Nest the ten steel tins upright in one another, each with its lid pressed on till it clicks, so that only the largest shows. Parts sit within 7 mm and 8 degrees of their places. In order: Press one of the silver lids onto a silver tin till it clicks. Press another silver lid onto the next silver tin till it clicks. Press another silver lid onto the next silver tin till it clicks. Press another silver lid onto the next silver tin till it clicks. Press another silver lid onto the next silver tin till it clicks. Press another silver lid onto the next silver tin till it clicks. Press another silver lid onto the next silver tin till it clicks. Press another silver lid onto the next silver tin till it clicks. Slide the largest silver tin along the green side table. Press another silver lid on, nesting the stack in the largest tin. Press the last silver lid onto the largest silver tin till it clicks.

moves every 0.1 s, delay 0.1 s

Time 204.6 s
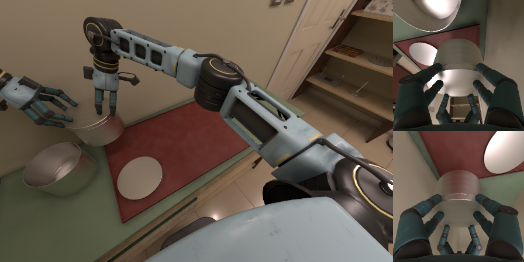C551 R424580340460591486533500406059t519463631i519538631m481537631r481463631e515544314 L395581329542590514466501594059t519539631i519463631m481462631r481537632e395547249

hold
R495496493 B500501505
Ri500486499 Lt497489499 B500505518
Li500505500 B499510536
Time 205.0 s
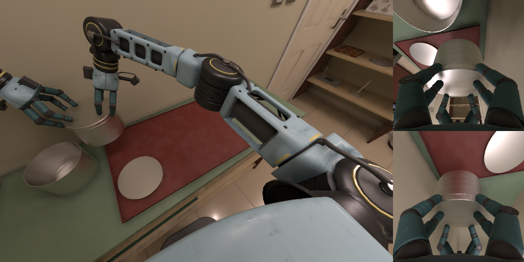C551 R424580339460590486533500406059t519463631i519538631m481537631r481463631e514544313 L395581329541590514466501594059t519539631i519463631m481462631r481537632e394547248

B498515551
Rt498502501 B498517559
L510495498t497488499 B498517558
Ri500485499 B498514549
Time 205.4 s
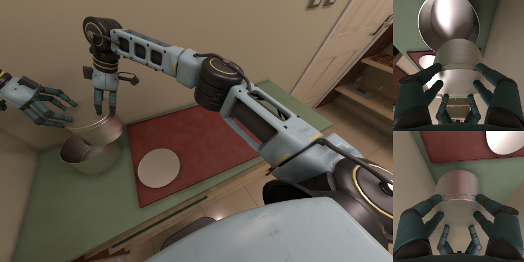C551 R424580339460591486533500406059t519463631i519538631m481537631r481463631e516544314 L395581329542590514466501594059t519538631i519463631m481462631r481537632e396547249

L517494502502503498500 B499509534
Lt496488499i500506501 B499503515
hold
Rt498502499
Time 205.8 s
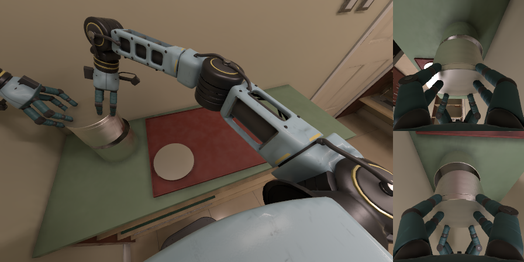C551 R424580340460591486533500406059t519463632i519538631m481537631r481463631e516544315 L395581329542590514466501594059t519538631i519462631m481462631r481537632e396547249

Li500507500
Ri500484498
Rt498502500
Ri500483498
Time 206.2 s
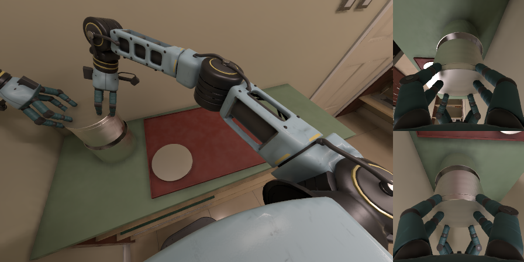C551 R424580340460591486534500406059t519463631i519538631m481537631r481463631e515544314 L395581329542590514466501594059t519538631i519462632m481462631r481537632e395547249

hold
Li500507499
hold
Ri500483498
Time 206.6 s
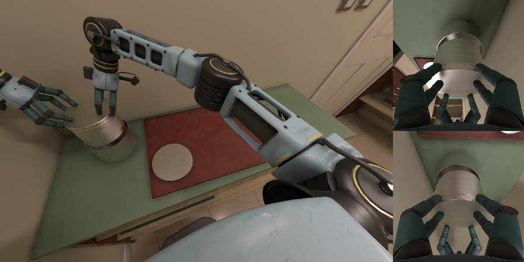C551 R424580340460591486533500406059t518463631i519538631m481537631r481463631e515544314 L395581329542590514466501594059t519538631i519462631m481462631r481537632e395547248

hold
Li500508499
Ri500482498 Lt496487498
R495497494 L514497501502503498500
R494501494500501503500 L513501501503503498500
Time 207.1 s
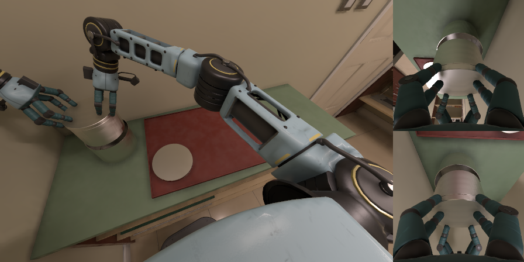C551 R424580340460591486533500406059t518463631i519538631m481537631r481463631e515544314 L395581329542590515466500594059t518538631i519462631m481462631r481537632e395547248

R493509494501501503500 L513509501t497487499
R494519494 L513519501
R494527494 L514527501
R495531494 L514531501
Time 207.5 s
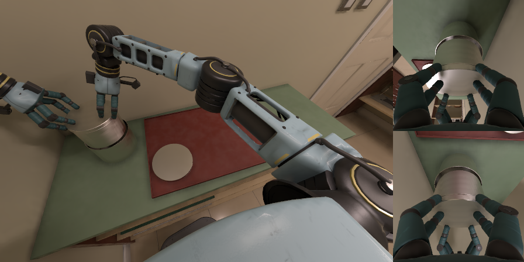C551 R424586340460591487533501406059t518463631i519538631m481537631r481463631e516547315 L394587329542590516466499594059t518538631i519462631m481462631r481537632e394550247

R495533494i500481497 L514533501
R495533494 L514533501i500509500
R494533493t498503500 L514533501
R494533494 L514533501t497486499
